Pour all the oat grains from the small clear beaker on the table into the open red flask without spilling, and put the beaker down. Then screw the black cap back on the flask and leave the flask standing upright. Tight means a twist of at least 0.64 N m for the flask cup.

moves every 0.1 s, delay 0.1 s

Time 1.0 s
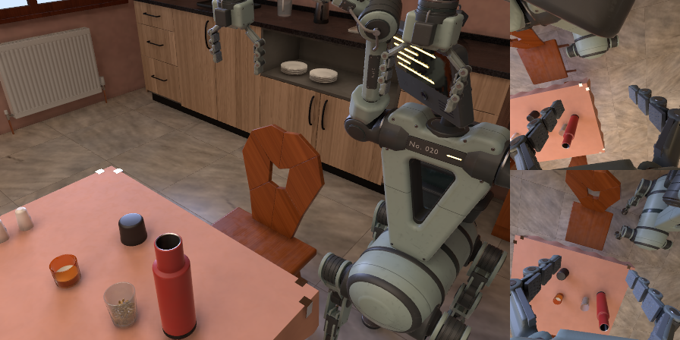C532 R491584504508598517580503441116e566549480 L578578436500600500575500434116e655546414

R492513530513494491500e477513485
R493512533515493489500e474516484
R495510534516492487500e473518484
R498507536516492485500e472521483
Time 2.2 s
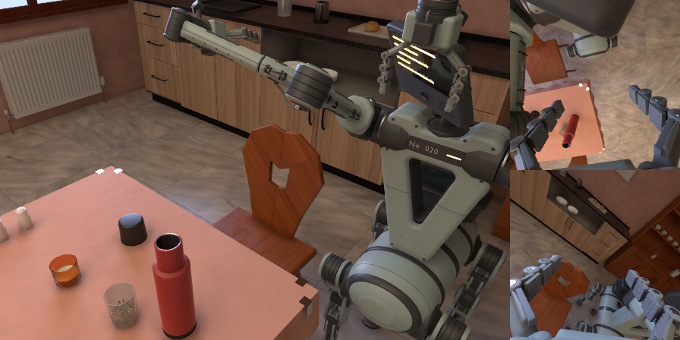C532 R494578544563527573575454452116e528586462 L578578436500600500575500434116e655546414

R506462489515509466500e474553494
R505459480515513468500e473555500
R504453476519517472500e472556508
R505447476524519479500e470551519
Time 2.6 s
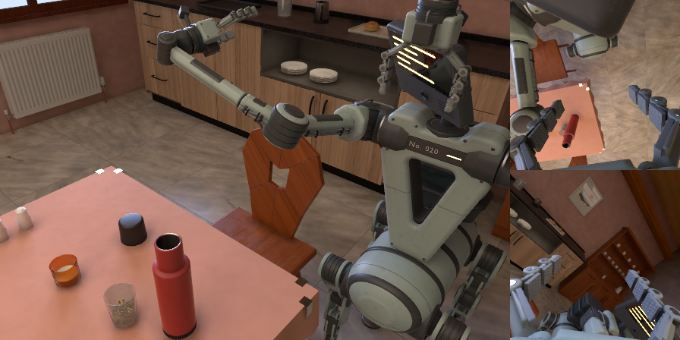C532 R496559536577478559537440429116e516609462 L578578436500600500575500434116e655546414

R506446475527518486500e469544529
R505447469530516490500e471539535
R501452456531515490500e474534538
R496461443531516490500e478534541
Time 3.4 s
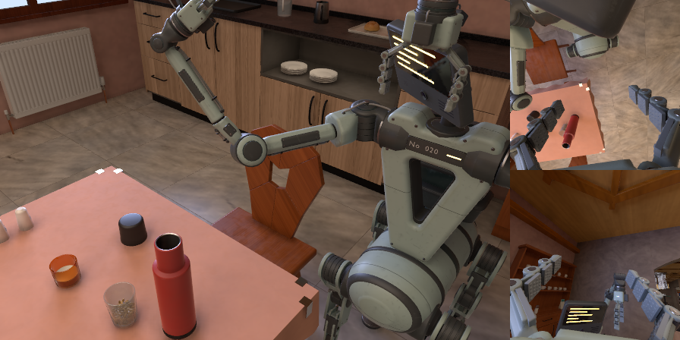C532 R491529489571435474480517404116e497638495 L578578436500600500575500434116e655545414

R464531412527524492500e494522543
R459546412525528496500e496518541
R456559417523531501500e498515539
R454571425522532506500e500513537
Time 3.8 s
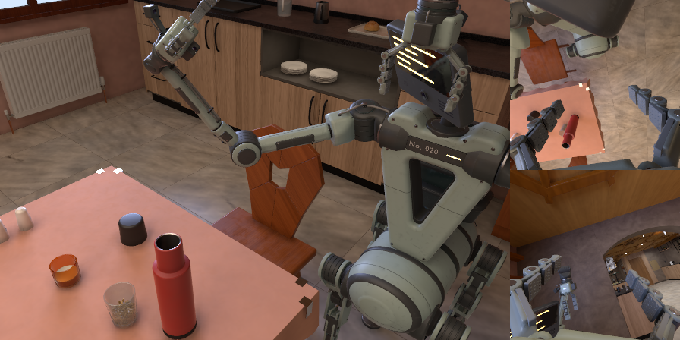C532 R473548451546449427447550431116e496645512 L578578436500600500575500434116e655546414

R453582435522531511500e501510535
R453589448522529515500e502508532
R456592461521525518500e503507530
R461590473521521519500e503504528
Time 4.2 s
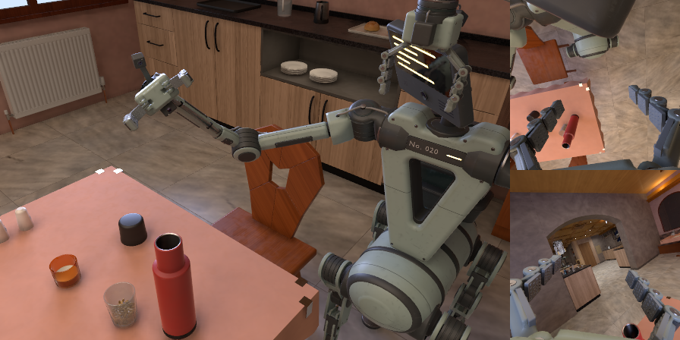C532 R452586427516483403416550478116e497650525 L578578436500600500575500434116e655546414

R465587484521518520500e503502526
R469579493520515519500e504501524
R473573499518511518500e503500519
R478564504517508516500e503500516
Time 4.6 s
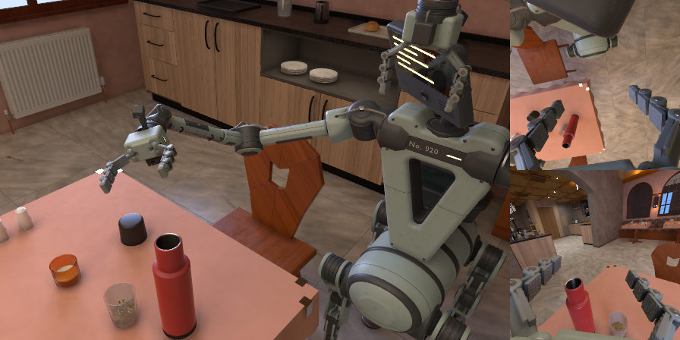C532 R438622423494514401404525509116e499651535 L578578436500600500575500434116e655546414

R483555507515506514500e503499515
R487545508512504512500e502499512
R490535507510502509500e502498509
R493525506507502506500
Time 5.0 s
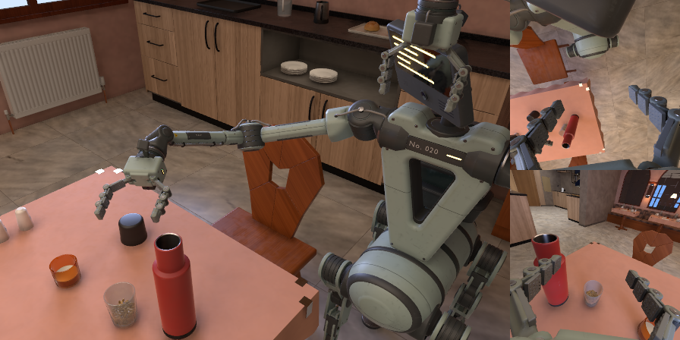C532 R432643426484531406402504519116e500651540 L578578436500600500575500434116e655546414

R496515504504501504500
R498507502
R499502501501500500500
hold
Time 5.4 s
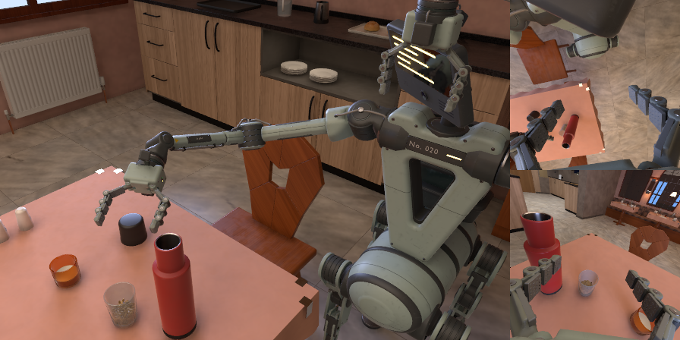C532 R431647428482534408402500520116e500651541 L578578436500600500575500434116e655546414

hold
R500501500 L499501499501499500500
R500511500 L492508497504495499500
R500523499 L483517494508491498500
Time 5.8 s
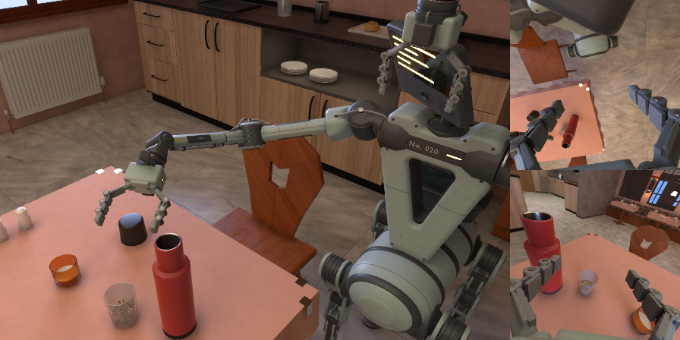C532 R431649428481534408402500520116e501651542 L577579435500600503577501436116e654546413

R499536499 L473527490512486497500
R499544500 L467533487516481497500e479513481
R500547499 L465535487517480497500e479515480
R500546500501501500500 L465535487517480497500e478517478
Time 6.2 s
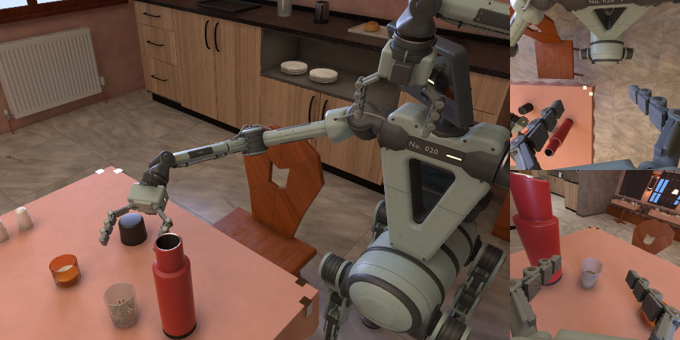C532 R431667427482534408402500519116e503659542 L563593431502597525591508460116e644552405

R500537500 L465535487517480497500
R501526500 L465535487517480498500
R500513500 L464535486517480499500
R500504500 L464535486517480500500e486524477
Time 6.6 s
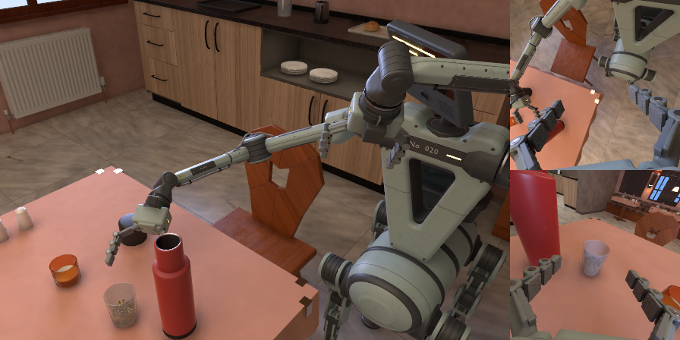C532 R431679427481535408402500520116e505663541 L547608425496587549599510491116e635562394

L463535486516479502500e490524478
L462535486516479503500e492527477
L462536485517480504500e494530476
L461536484516479506500e496532475
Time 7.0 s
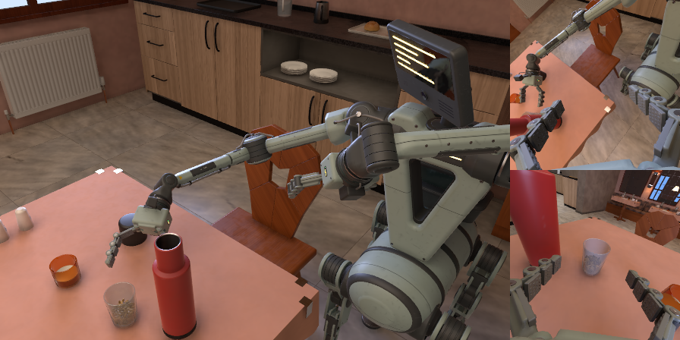C532 R431679427481535408402500520116e505663541 L530624419477572566597509524116e629574385

L462536484515479507500e499533476
L462535485515479509500e500536477
L462535485514479510500e501540477
L463535484514479511500e500544478
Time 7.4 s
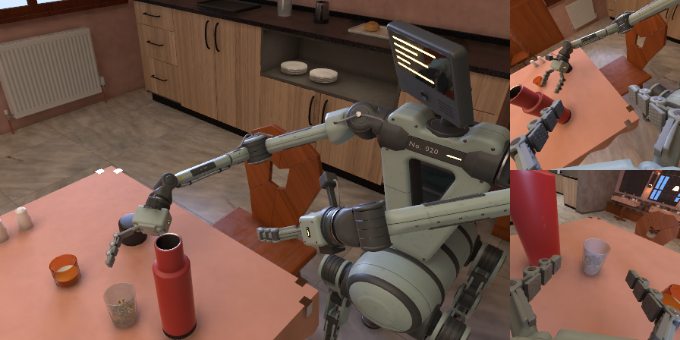C532 R431679427481535408402500520116e505663541 L513640413449552568583510555116e628590375

L463533484513479513500
L463534484512479513500
L463533484512479513500
L464533484512479514500
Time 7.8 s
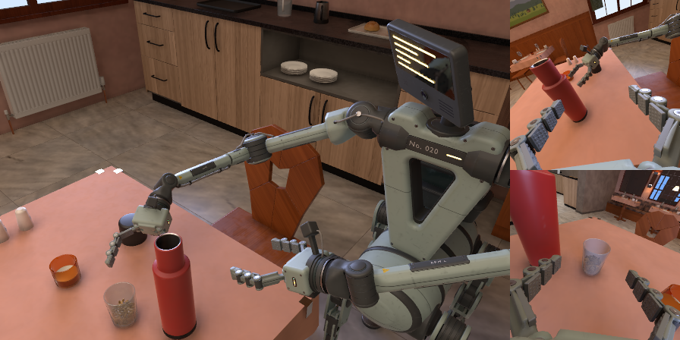C532 R431679427481535408402500520116e505663541 L496656407422527556560509579116e626616367

L464533483512479514500
L465532484511479513500
L472526486509483510500
L481518488507487508500
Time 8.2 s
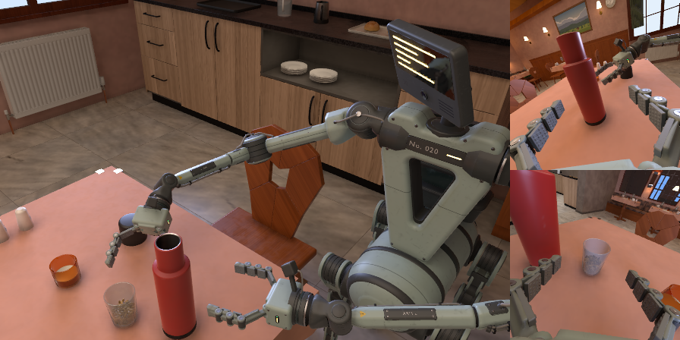C532 R431680427481535408402500520116e505663541 L482670401406505535535502594116e623652372

L491509493504492505500
hold
hold
hold
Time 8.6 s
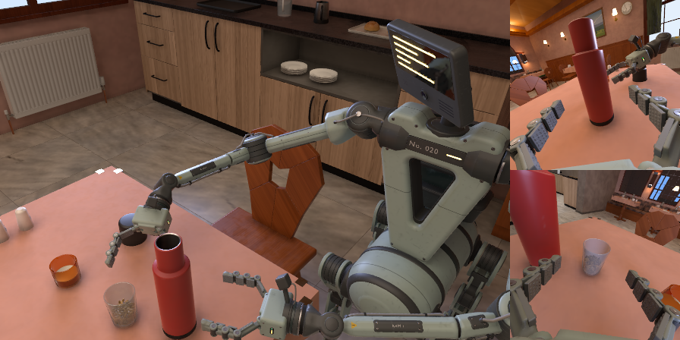C532 R431679427481535408402500520116e505663541 L479672399404500529529500596116e622661376

L499499499
hold
R499502496500500500476 L495499501500500500488
R498506489 L488499503
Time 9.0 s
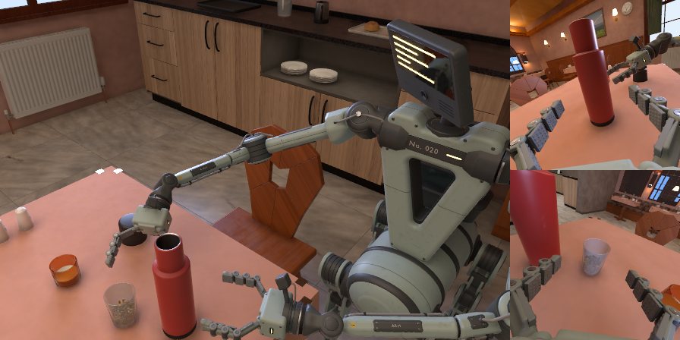C532 R430680427481535408402500520116e505663540 L478672399404500528528500596116e621661377

R497511482 L479500505
R495516476 L471500507
R495518472 L466499508
R495518470 L465499508
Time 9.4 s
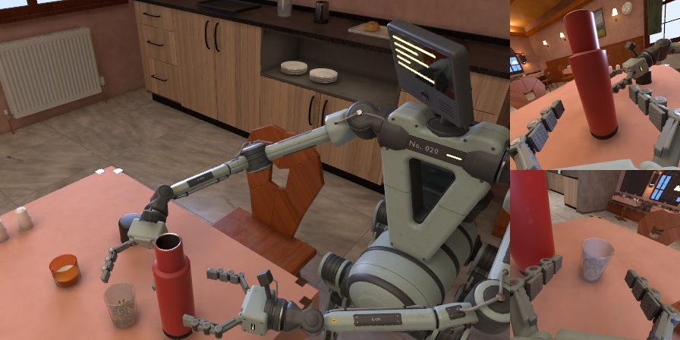C532 R429686417482535408402500520105e504667529 L467672402404500529529500596116e609658384

R495516474 L469499507499499500500
R496512481 L477500506
R497507489500501500460 L486499504500499500460
R499502495 L494499501500499500460
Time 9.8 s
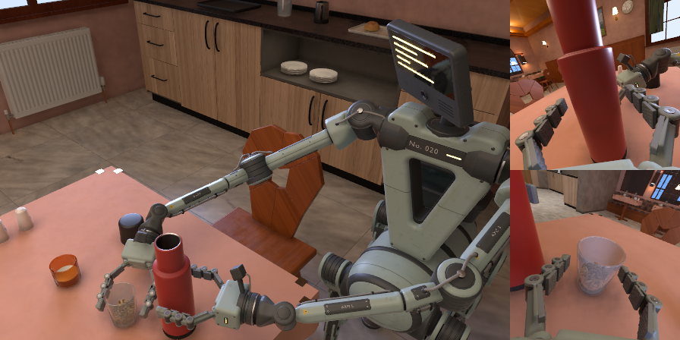C532 R427691408481535408402500520087e504668518 L456671405404500529529500596094e598656394

R500501499500500500500 L499500499500500500464
L500500500500500500500
R500500500
hold
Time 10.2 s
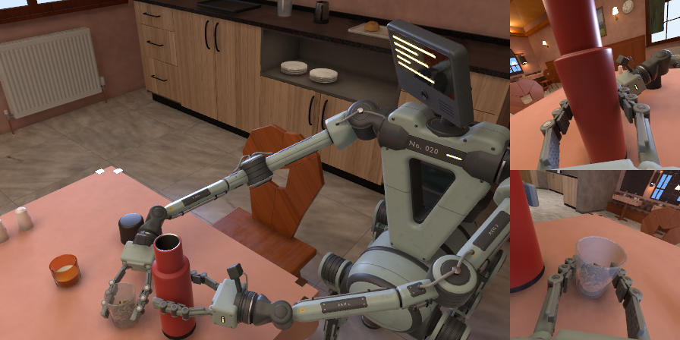C532 R427691407481534408402500520058e504668517 L456671405404500528528500596071e598656394

hold
R500500500500500500492
hold
hold
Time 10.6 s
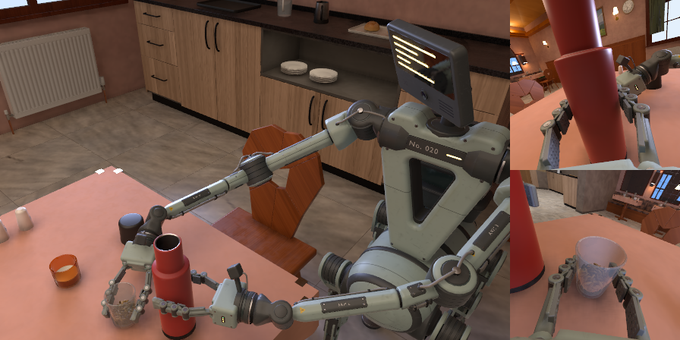C532 R427691407481535408402500520058e504668517 L456671405404500528528500596071e598656394

R500494500500500501500
R501483500501499503500
R502469501501497504500 L500497500
R503459501501496506500 L501491500e502493494
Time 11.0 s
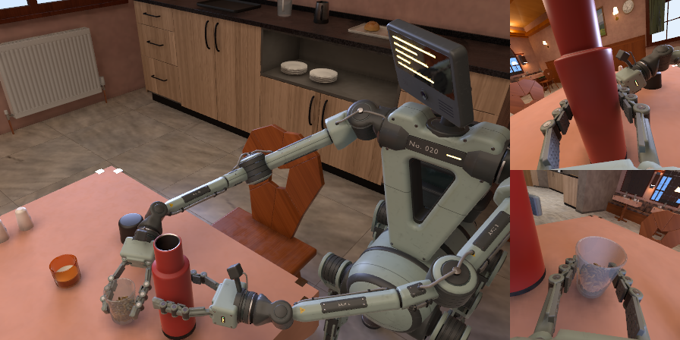C532 R427684407482535408402496518057e503666520 L456671405404500528528500596071e598656394

R503452501501496507500 L508488506e511496486
R505450501501496507500 L521492517e523506479
R506451501501495508500 L529496522e531516479
R506452501502494509500 L532498523
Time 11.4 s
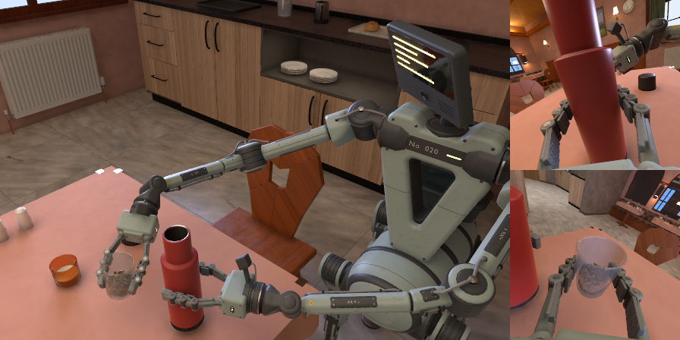C532 R429663408484535408402485512057e499657523 L464668411404501528528500596071e607658386

R509453502502493511500 L527500520
R514454503502492514500 L518504514
R517462503503491516500 L509507508
R520470504503489518500 L504507503
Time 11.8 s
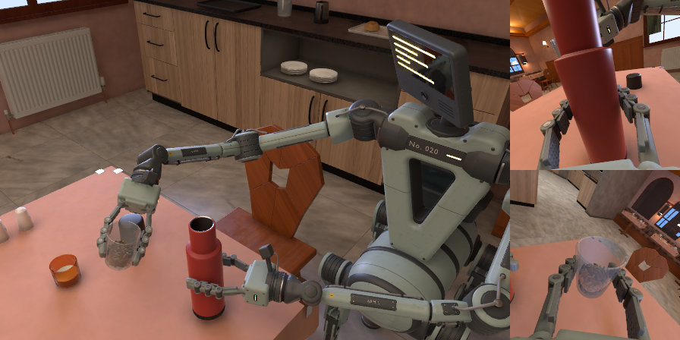C532 R435644409487536408407464499058e497650525 L472670417404500528528500596071e615665384

R523479505503488519500 L501504501
R523486506503489519500
R524491505503489519500
R524493505503489519500
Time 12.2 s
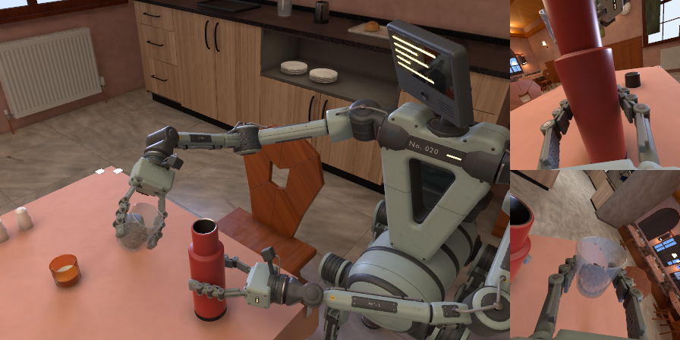C532 R445637411492538408423439482058e497648530 L473671417404500528528500596071e615666384

R521494505503490516500
R516495504503492512500
R510497502502495508500
R504499501
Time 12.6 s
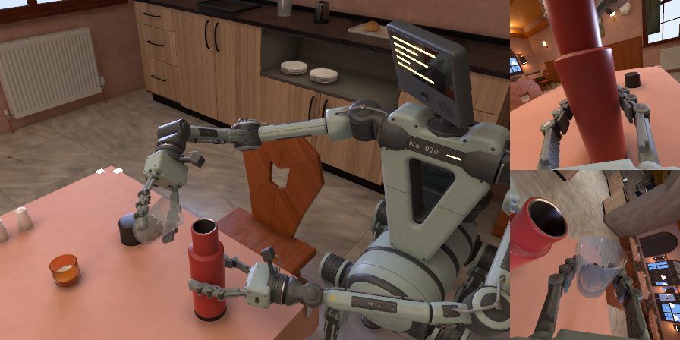C532 R452635413494541409439426471058e497647533 L473671417404500528528500596071e615666384

R501500501500499500500
hold
hold
hold
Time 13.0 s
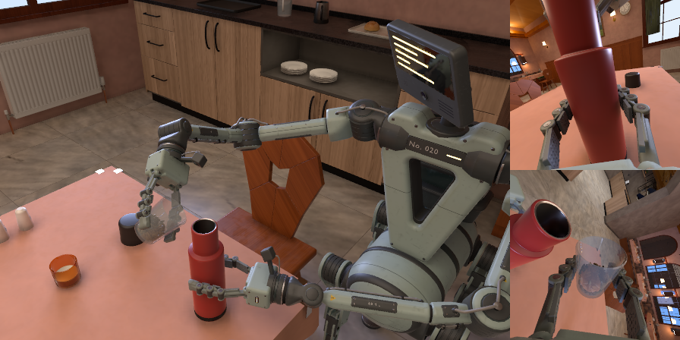C532 R453635413495541409439426470057e497647533 L473671417404500528528500596071e615666384

hold
R504499500500500506500
R508497500499501512500
R511496500498501517500
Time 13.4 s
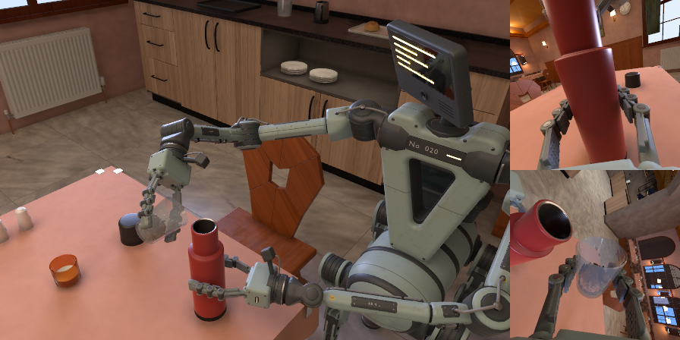C532 R454634413491540409446421471057e498647535 L473671417404500528528500596071e615666384

R512495501499500521500
R510493501499499522500
R507492501498499522500
R506493500498499521500
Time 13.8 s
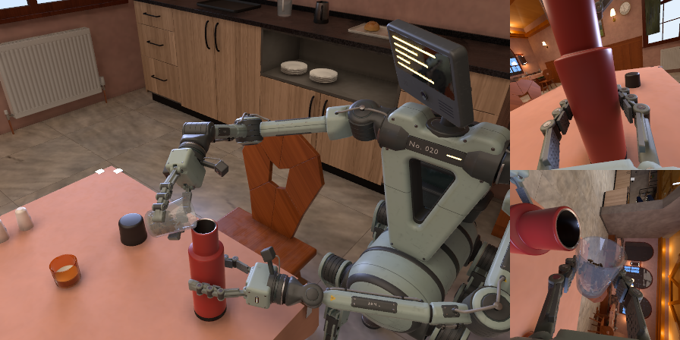C532 R459631413478533408475407472057e499646542 L473671417404500528528500596071e615666384

R506493500498500519500
R505494500499500516500
R505495501499500515500
R504496501499500514500
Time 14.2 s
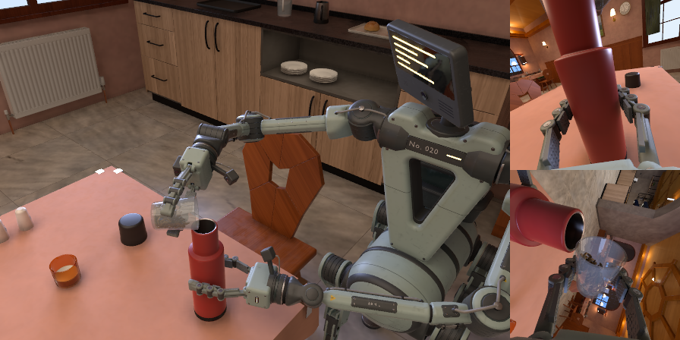C532 R461629413470525408501404474058e500646545 L473671417404500528528500596071e615666384

R504497500499500513500
R504497500499499512500
R504497500499500511500
hold
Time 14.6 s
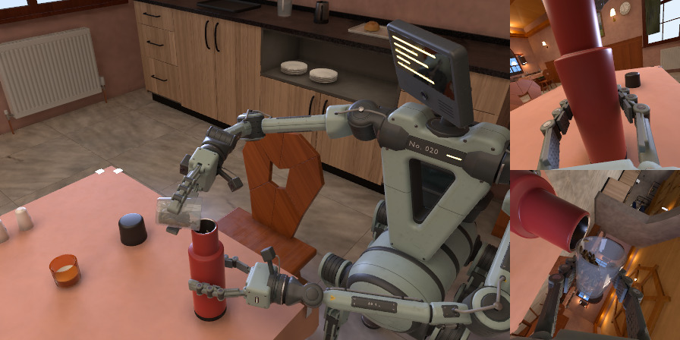C532 R463628413467518407519405475057e501646548 L473671417404500528528500596071e615666384

R500499500
R498501500500499495500
R497502500501500491500
R500500500500500500500
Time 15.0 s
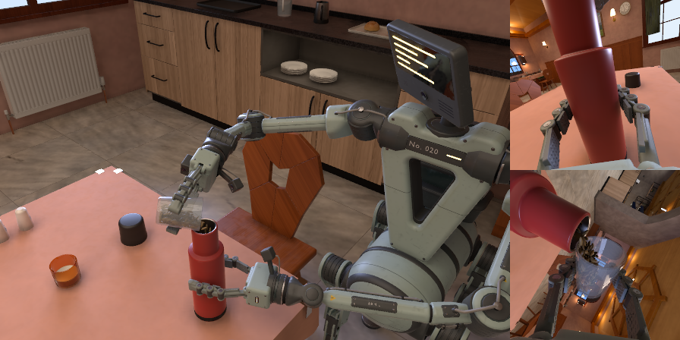C532 R462628413468520408514404475057e501646547 L473671417404500528528500596071e615666384

R504497500499500511500
R503498501499500510500
R501499501500500502500
R499501500501500494500
